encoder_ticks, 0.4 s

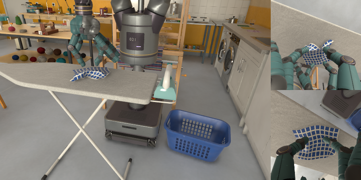R joints 11 44 7 117 -57 30 -71, 581 -206 938, -1 1 -100, -48 87 1, 60, tips 0 -45 232, 37 165 206, 0 43 235, -37 159 211. L joints -29 64 -10 77 -13 49 141, 735 -133 1015, 0 0 -100, 31 -95 0, 60, tips 0 46 232, 37 -161 210, 0 -43 235, -37 -164 206. Torso joints 246. Camera 1642 345 1340, -87 -19 -46, -23 97 3
2168,2553,2130,3377,1394,2387,1239,60,0,-45,232,37,165,206,0,43,235,-37,159,211,1715,2771,1936,2925,1904,2602,3657,60,0,46,232,37,-161,210,0,-43,235,-37,-164,206,246

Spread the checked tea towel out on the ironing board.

2157,2582,2106,3371,1362,2357,1260,60,0,-45,232,37,165,206,0,43,235,-37,165,206,1715,2771,1936,2925,1904,2603,3657,60,0,46,232,37,-166,205,0,-43,235,-37,-164,207,246
